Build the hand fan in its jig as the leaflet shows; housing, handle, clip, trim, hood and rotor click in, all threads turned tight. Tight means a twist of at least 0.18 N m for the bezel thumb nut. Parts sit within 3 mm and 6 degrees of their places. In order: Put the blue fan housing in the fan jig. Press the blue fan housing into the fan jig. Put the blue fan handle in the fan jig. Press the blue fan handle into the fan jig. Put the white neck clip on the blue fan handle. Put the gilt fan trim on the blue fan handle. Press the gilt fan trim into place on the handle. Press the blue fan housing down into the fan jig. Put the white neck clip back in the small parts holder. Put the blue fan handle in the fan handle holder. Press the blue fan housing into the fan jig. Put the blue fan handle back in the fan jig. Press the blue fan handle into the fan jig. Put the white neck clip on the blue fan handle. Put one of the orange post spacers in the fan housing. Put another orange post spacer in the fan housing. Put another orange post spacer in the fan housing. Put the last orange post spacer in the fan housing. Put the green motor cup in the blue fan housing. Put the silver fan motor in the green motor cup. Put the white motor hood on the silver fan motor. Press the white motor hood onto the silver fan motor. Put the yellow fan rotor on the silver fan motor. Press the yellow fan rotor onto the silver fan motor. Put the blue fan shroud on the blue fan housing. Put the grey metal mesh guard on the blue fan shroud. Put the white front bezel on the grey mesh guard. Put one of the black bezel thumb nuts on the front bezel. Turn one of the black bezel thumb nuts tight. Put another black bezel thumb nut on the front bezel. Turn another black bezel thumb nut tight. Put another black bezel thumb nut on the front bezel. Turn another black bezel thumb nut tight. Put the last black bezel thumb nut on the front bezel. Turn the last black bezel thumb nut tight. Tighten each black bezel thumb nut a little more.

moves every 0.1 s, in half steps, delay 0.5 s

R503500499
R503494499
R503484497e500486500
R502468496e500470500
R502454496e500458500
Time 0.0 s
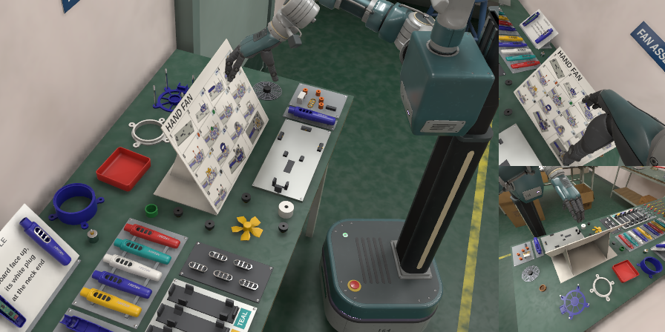C546 R514731555501600500400501500096t515488623i521606624m504606625r487607622l472604602e556703633

R503448499e500454500
R503446499e500452500
R503452499e500454500
R503454497e500456500
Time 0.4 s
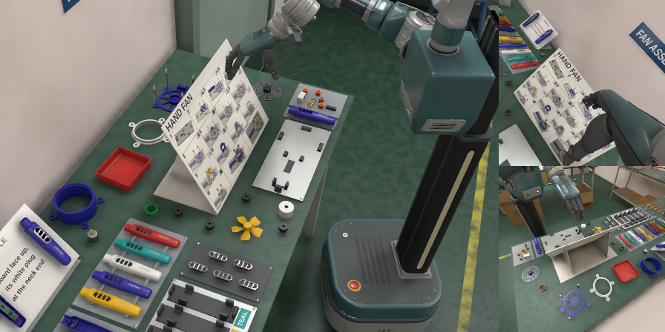C546 R514729555501600500400501500096t515488623i521606624m504606625r487607622l472604602e556702633

R503456497e500458500
R502456496e500458500
R501458498e499460502
R503456499e501458503
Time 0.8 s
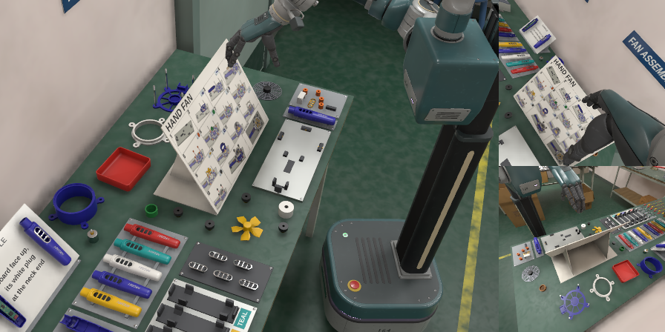C546 R514718555501600500400501500096t515488623i521606624m504606625r487607622l472604602e556693633

R503458499e501458503
R503468497e501464503
R503484497e499480502
hold
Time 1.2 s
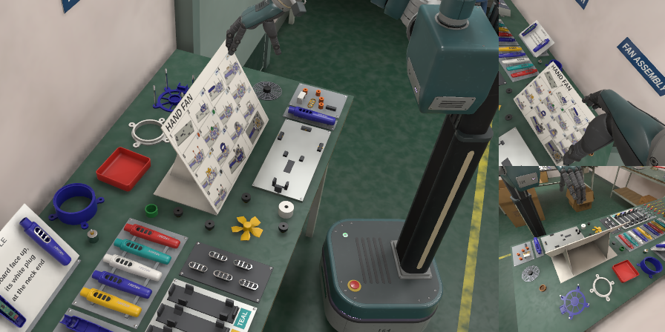C546 R514709554501600500400501500096t515488623i521606624m504606625r487607622l472604602e556683633

hold
hold
hold
hold
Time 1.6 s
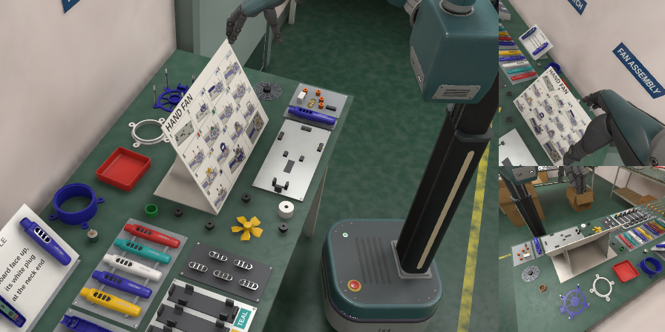C546 R514702555501600500400501500096t515488623i521606624m504606625r487607622l472604602e557675633

hold
Ri501500500m501500500r500484501l500495502
Ri502500500r500456492l502471507
Ri502500500m502500500r502438465l506442491
Rr503453448l507442463
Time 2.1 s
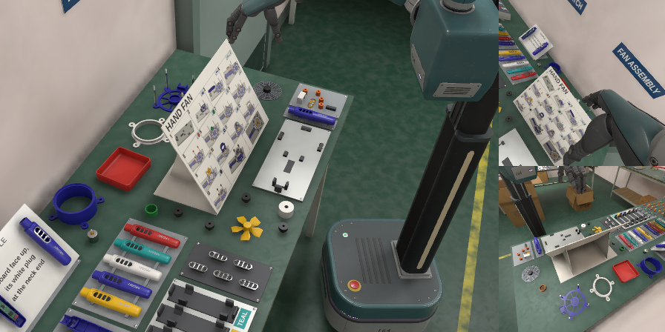C546 R514702555501600500400501500096t515488623i521606624m504606625r487607622l472604602e556674633

Rr502479458l505468455
Rl501493470
Rl500501487
Rr500500498
Rr500500498l500501497
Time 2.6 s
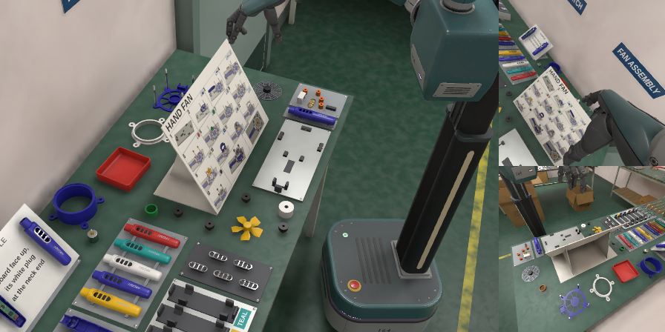C546 R514701555501600500400501500096t515488623i523605624m505606625r488560611l474571608e556674633

R504502495499500497500l500500499
R508506492495500496500r500500498
R514508488490500492500r500501499e504500506
R519512486488502486500r500501499e504500506
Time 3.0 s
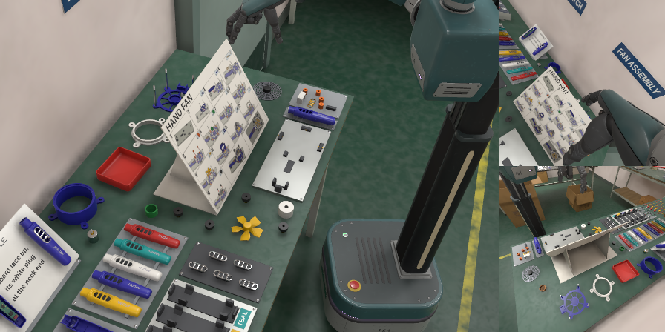C546 R514701555501600500400501500096t515488623i523606624m506606625r490539570l479539563e556674633

R522514483487502484500e502504505
R528516479484502480500e503504508
R532516476480504476500e504506510
R537516474477506473500e505508513
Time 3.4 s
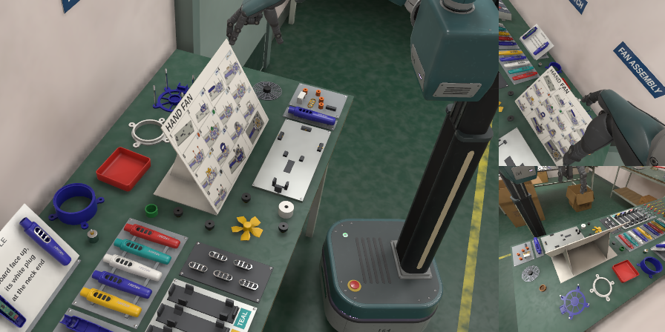C546 R515702554502600499400502500096t515488623i523606624m506606625r490539567l478539560e556674633

R542516472474508469500e506506511
R548512468472510464500e507506514
R551506465470512459500e507506514
R552500463467514456500e507508514
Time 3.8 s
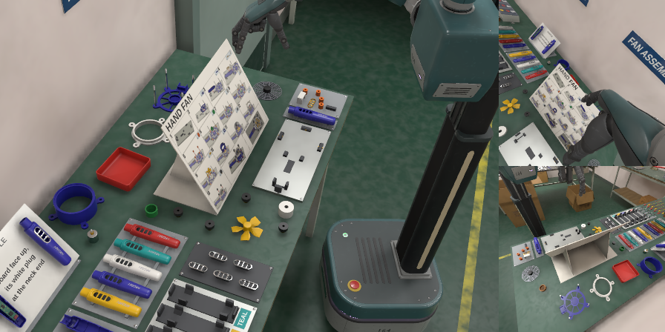C546 R519705551513599489401513500096t515488623i523606624m506606625r490540567l478539560e557674634

R554494464466518451500e508510516
R555486462466522447500e508510516
R552476463464524441500e510508517
R548464464464528437500e510512517
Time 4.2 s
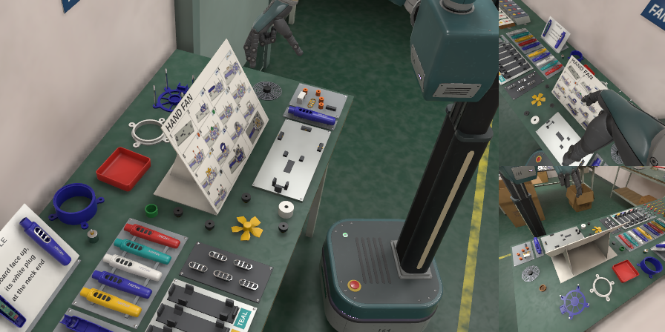C546 R528708544533590470406534501096t515488623i523606624m506606625r490540567l478539560e558675636

R541454465466530431500e510510517
R529446467466534427500e512508518
R517440470467536423500e513510521
R505434478468538417500e513516521
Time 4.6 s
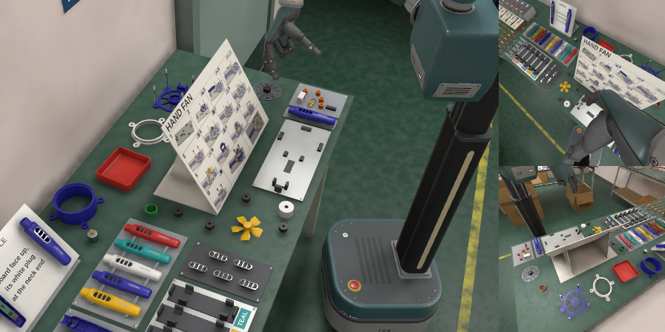C546 R540706536554564445423564500096t515488623i523606624m506606625r490540567l478539560e560677639

R490432483470540411500e512514518
R472432488472542408500e515512521
R456436497472542406500e516510520
R444444505473540404500e516512520
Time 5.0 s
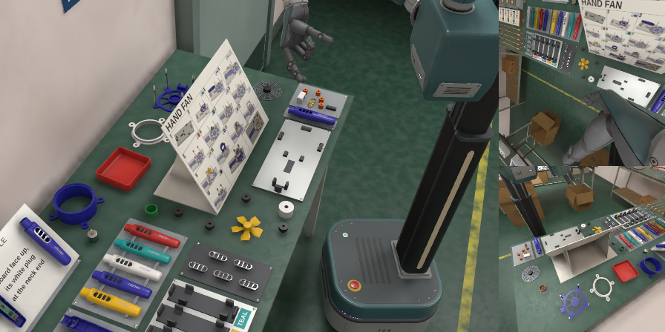C546 R548695528559519421461592492096t515488623i523606624m506606625r490540567l478539560e562678643

R434450511475538405500e516510520
R428460515476536407500e512508514
R428470515476534414500e512504514
R431482514478534423500e512498514
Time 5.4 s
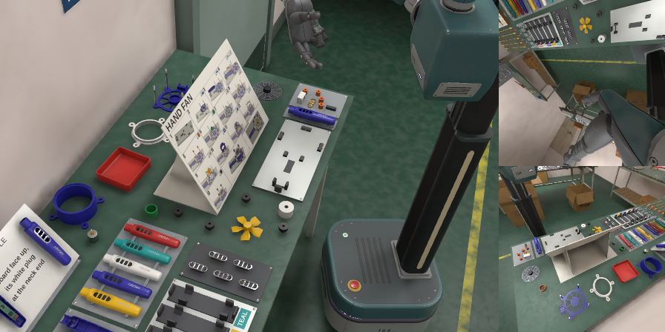C546 R545680524529470409516595474096t515488623i523606624m506606625r490540567l478539560e565680647

R435492514483532432500e508496508
R440504514488532436500e507490505
R444520515491532438500e506488502
R450534516495530439500e507488505
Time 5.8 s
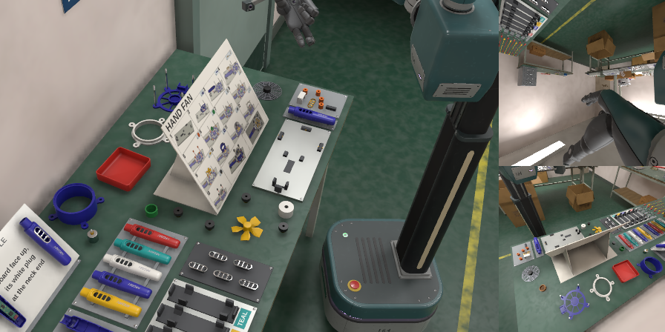C546 R529668526475452416560560448096t515488623i523606624m506606625r490540567l478539560e567681650

R458546517500528439500e507488505
R468558519505526437500e508486506
R477564523507524436500
R482570532510526435500e511488509
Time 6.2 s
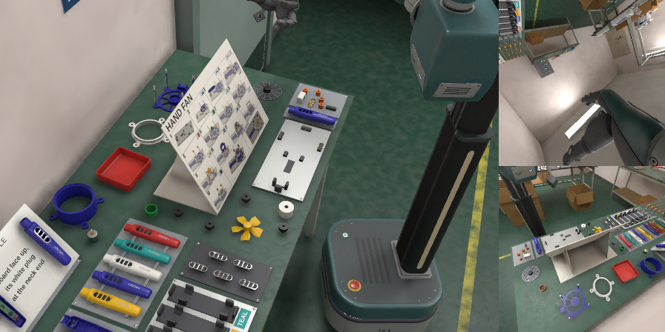C546 R513667531435465433566518427096t515488623i523606624m506606625r490540567l478539560e569680651

R487570547512530431500e516488513
R491570563511532427500e521490517
R495558578510534430500e527488522
R504546584508534434500e530494526
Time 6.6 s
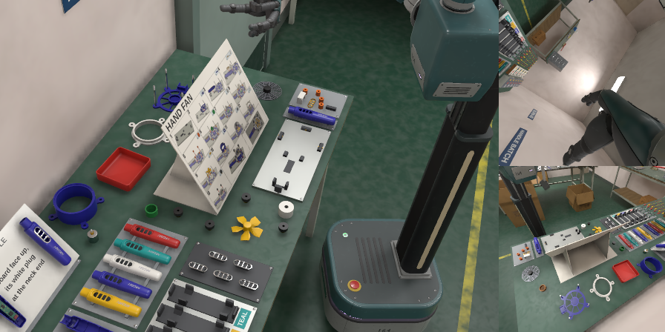C546 R502678536414499449551491415096t515488623i523606624m506606625r490540567l478539560e570677652

R513536583509534438500e530498526
R521526578507530442500e527500522
R528520573505528446500e526500520
R536514565504524450500
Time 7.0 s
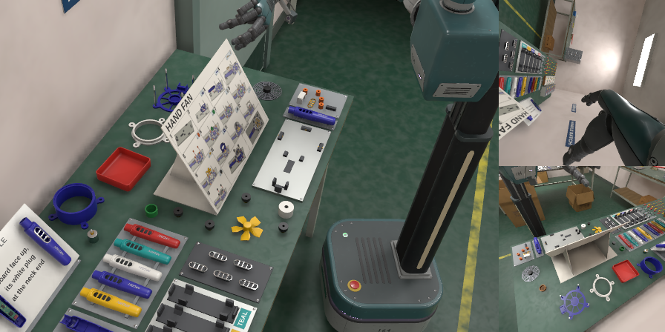C546 R499694547416545468524478406096t515488623i523606624m506606625r490540567l478539560e573675655

R541510558504522454500
R542506550503518458500
R542504544501516461500
R541500537501512466500
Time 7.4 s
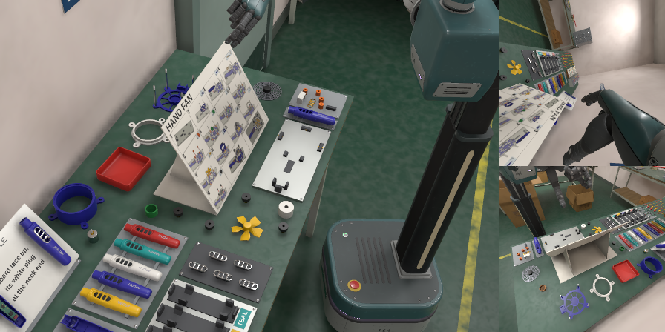C546 R502704565440579488492478403096t515488623i523606624m506606625r490540567l478539560e579674659

R537498531502510470500
R533496525502508475500
R528496521502506479500
R525496517501506483500
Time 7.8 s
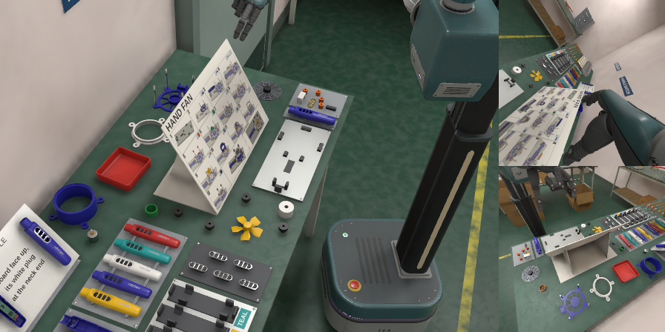C546 R511707578468595496470486405096t515488623i523606624m506606625r490540567l478539560e585673663

R520496510501504487500
R513496505501502492500
R506498500
hold
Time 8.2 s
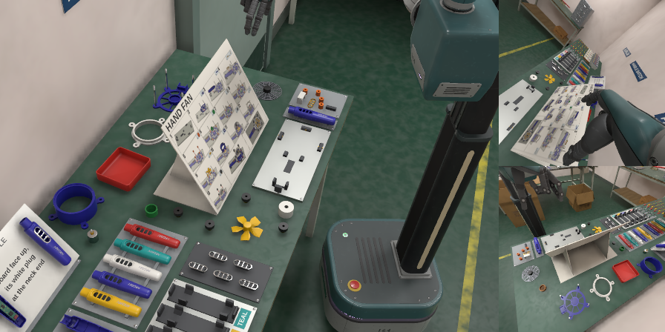C546 R519708585490599498461494408096t515488623i523606624m506606625r490540567l478539560e588673665

hold
hold
R503498497
R506498496
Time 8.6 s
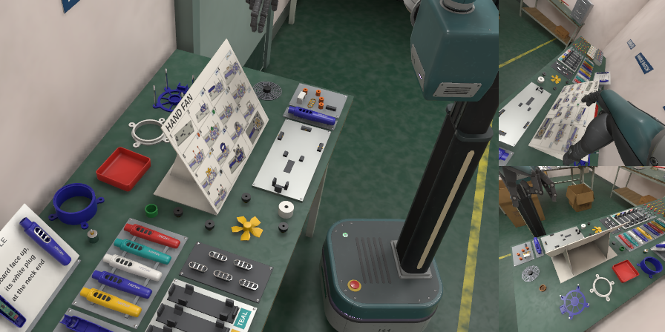C546 R523707588499600499458498409096t515488623i523606624m506606625r490540567l478539560e590673666

hold
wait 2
R502500496e496514500
Re491528501
Re490540502
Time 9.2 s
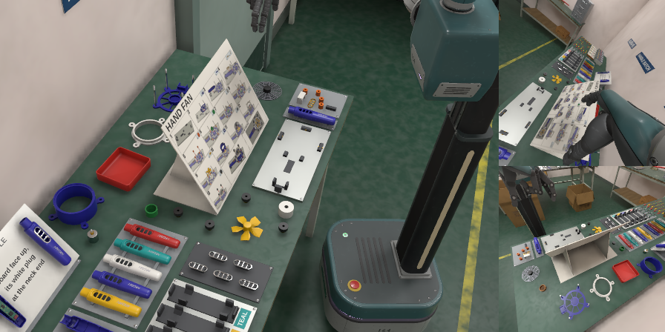C546 R524707588500600499458499409096t515488623i523606624m506606625r490540567l478539560e590673666

Re487542499
Re489544500
Re488542497
Re485542494
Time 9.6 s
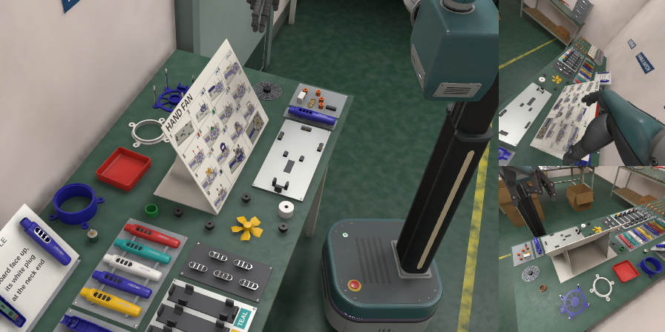C546 R524707588500600499458499409096t515488623i523606624m506606625r490540567l478539560e589674666

Re483544493
hold
hold
R503496497500500500500
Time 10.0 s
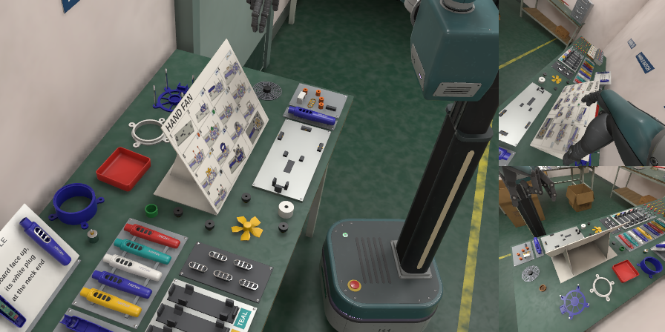C546 R524707588500600499458499409096t515488623i523606624m506606625r490540567l478539560e587682666

R503498497
hold
hold
hold
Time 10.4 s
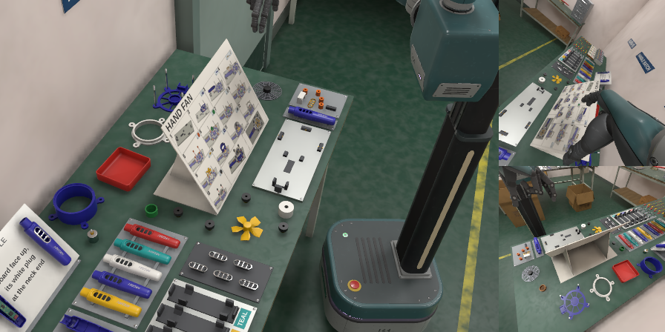C546 R523707588500600499458499409096t515488623i523606624m506606625r490540567l478539560e584690664

hold
B502500500
B508502499
B519505498
B531508496
B540510495
B546512495
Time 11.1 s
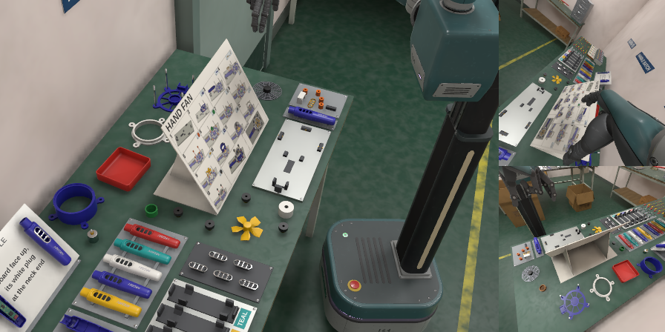C546 R524707588500600499458499409096t515488623i523606624m506606625r490540567l478539560e584690664

B549513495
B549513494
B545511494
B539510495
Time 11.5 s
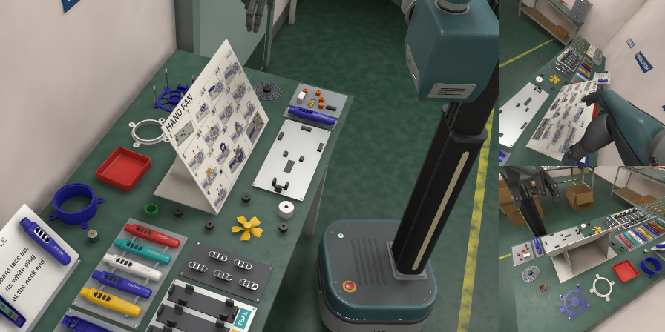C546 R518706587499600499457499410096t515488623i523606624m506606625r490540567l478539560e578690663

B531508497
B520505498
B509502499
hold
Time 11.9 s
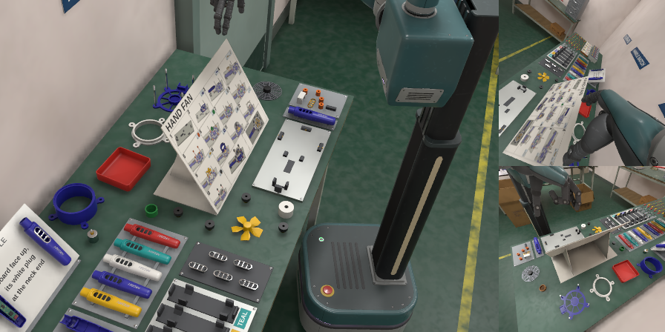C546 R498707584500600499456499410096t515488623i523606624m506606625r490540567l478539560e560690659

hold
hold
hold
hold
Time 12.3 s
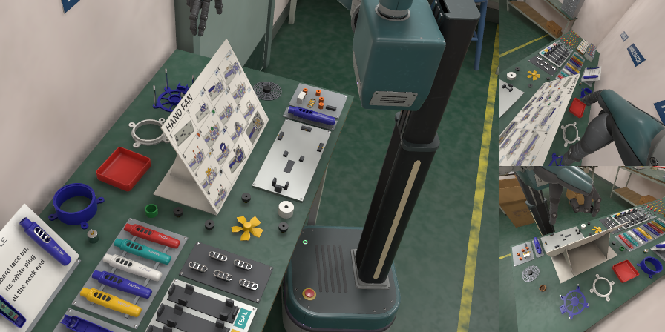C546 R484707582500600499455499411096t515488623i523606624m506606625r490540567l478539560e548690656

hold
hold
hold
R494522508t500505501i500492501m500495500
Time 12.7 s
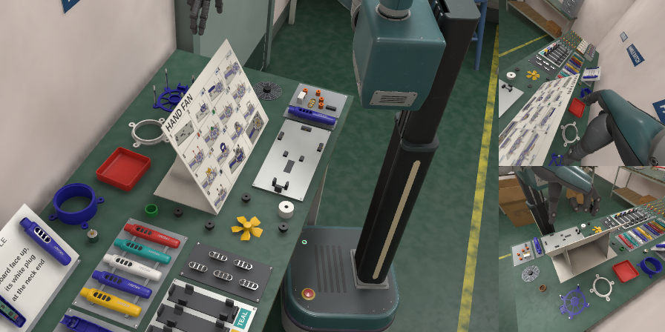C546 R485706582500600499455499411096t515488623i523606624m506606625r490540567l478539560e548690656

R483548521t500510501i500486501m500489500
R473574532t500511501i501486501m500488500
R469584537t500513500i501489500m500488500
R468592541t500512500i500489500m500488500
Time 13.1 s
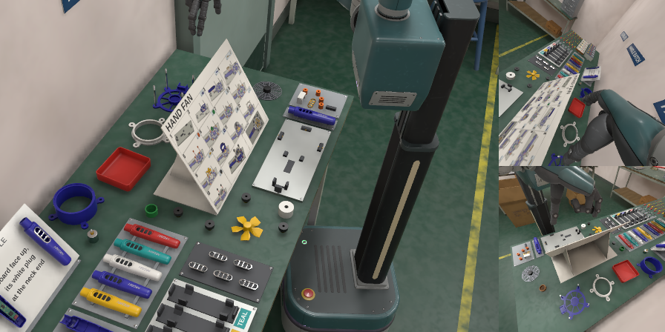C546 R484707582500600499455499411096t515488623i523606624m506606625r490540567l478539560e547690656

R466592540t500512500i500496500m500488500
R466592540t500506500i500496500m500495500
R466590540500500500500t500505500i500497500m500496500e503520499
R468590541t500511499i499493499m500495499r500500499l501500499
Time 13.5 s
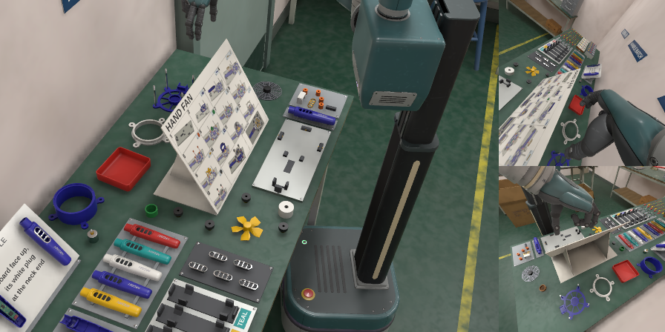C546 R481715586500600499455499411083t515497624i523592626m506596625r490540567l478539560e549693657

R468590541t500501500i500499500m500498500l501500500
R468592541t500511499i500494500m500494499l500500499
R466590540t500496500i500502500m500501500l500501500
R467588538i500502500
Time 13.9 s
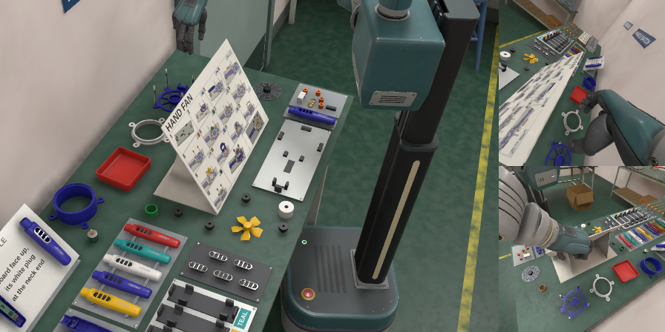C546 R474735595500600499455499411058t515511624i524584626m506583625r490540567l478539560e551700658

R469584537
R474570530
R482552523l500499500
R490532513
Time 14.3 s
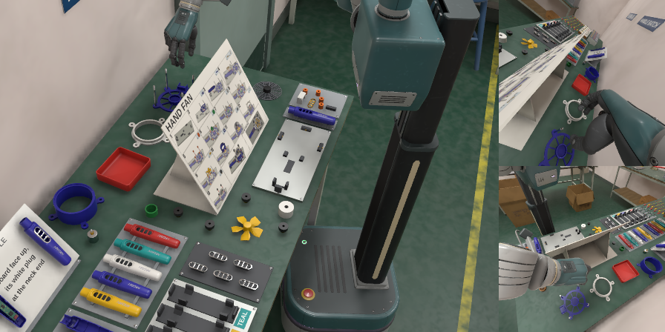C546 R467754604501600499455499411048t515517624i524579625m506579625r490540566l479539559e550705656

R494520508
hold
hold
hold
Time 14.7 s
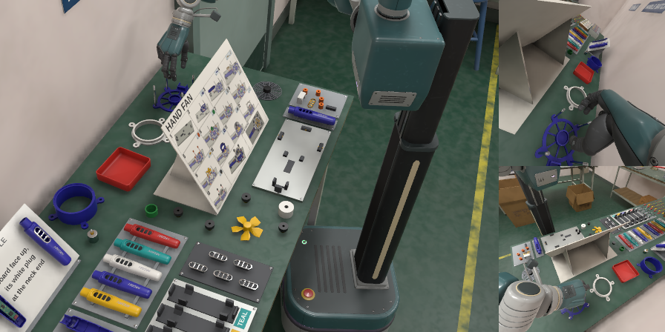C546 R460772612501600499455499411052t515513624i524581625m506581625r490540566l479540559e546712652

R503498499
hold
hold
hold
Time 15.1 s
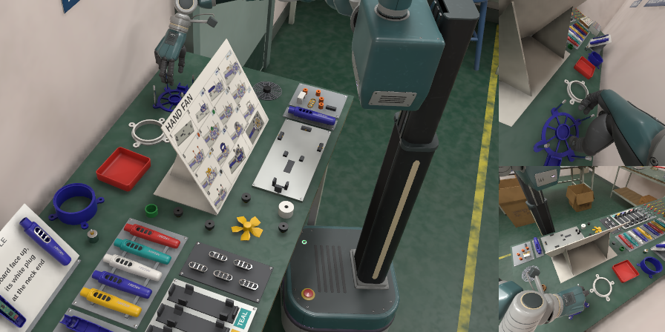C546 R458777615500600499455499411053t515513624i524581625m506581625r490540566l478539559e545715650

R501528498e492506492
R503558499501500498500
R503580499
R501582498
R502570496
R503552497
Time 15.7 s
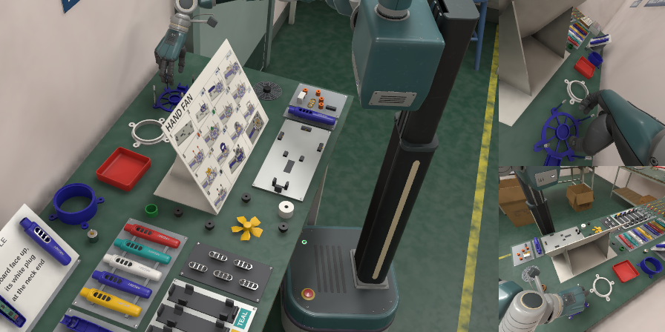C546 R458777615500600499455499411053t515513624i524581625m506581625r490540566l478539559e545715650

R503534497
R501520498
R501510498
hold
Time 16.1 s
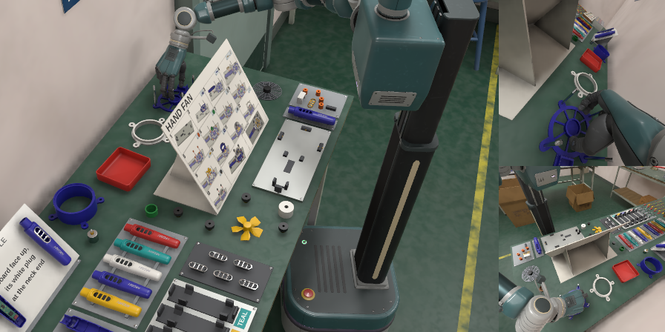C546 R458793615501600499455500411053t515513624i524581625m506581625r490540566l478539559e543720647

hold
hold
hold
hold
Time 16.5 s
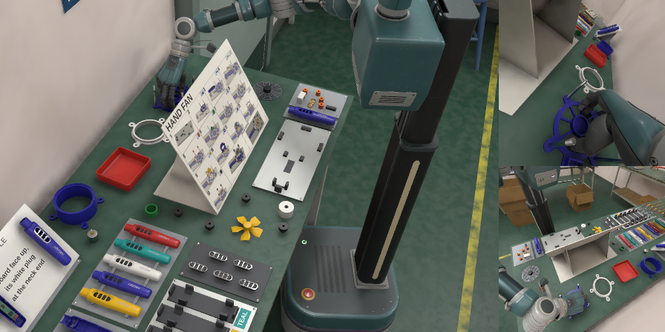C546 R458800615501600499455500411053t515513624i524581625m506581625r490540566l478539559e542724644

hold
R503496499
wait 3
Rt500505500i500495500m500496500
hold
Rt500505500i500495500m500496500
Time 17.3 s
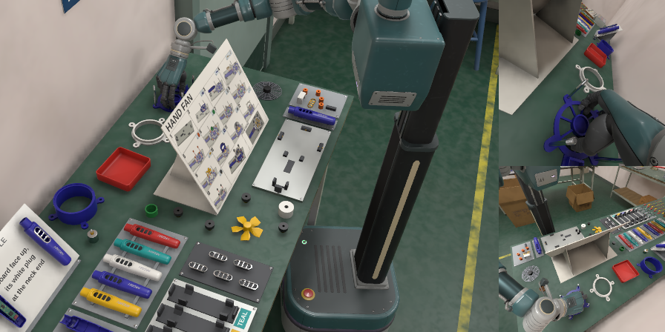C546 R458800615501600499455500411053t515513624i524581625m506581625r490540566l478539559e542725643

Rt500504501i500495500m500496501
Ri500495500m500496501
Rt500504500i500495500m500495500
Rt500505500i500495500m500494500
Rt500501500i500495500m500499500
Ri500495500
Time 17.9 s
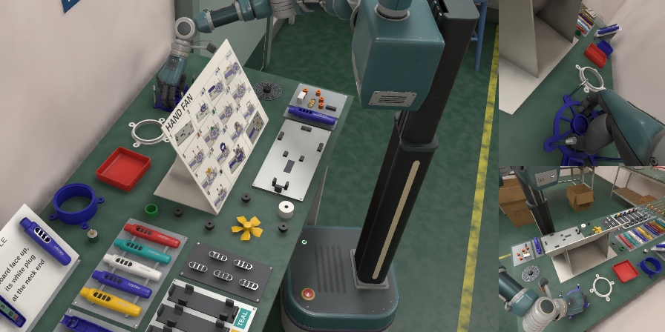C546 R458800615501600499455500411044t515518624i524576625m506577625r490540566l478539559e542725644

Rt500506499i500498500m500497499
Rt500512498i499497499m500494498r500501498l501501498
Rt501513497i499496498m500494498r500500497
R503488499t501513497i499495498m500493498r500500497l501501497
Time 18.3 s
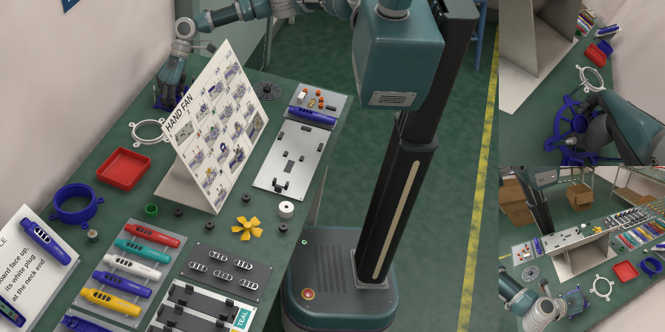C546 R458800615501600499455500411036t515520625i524570626m506573626r490540566l478539559e542725644

R501470498r500500497
R501440498r500500497l500500498
R503414499r500500497l500500498e509460525
R503394497500502500500t500513498i500494499m500492498r500500497l500500498e509448530
R504386491500508500500t500515497m500491498r500501497l500501498
R504392480500518500500t501516497i499493499l500501498
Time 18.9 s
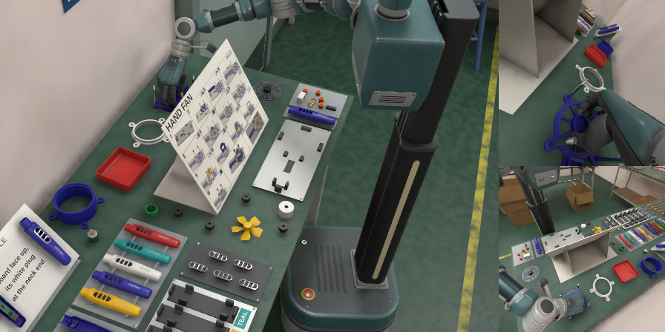C546 R458800615501600499455500411034t515522624i524568625m506572626r490540563l479540557e542724644

R504406469500528500500m500491497r500501498l500501498
R505426463500536500500r500501498l500501498
R506442461500540500500
R506450459500540500500
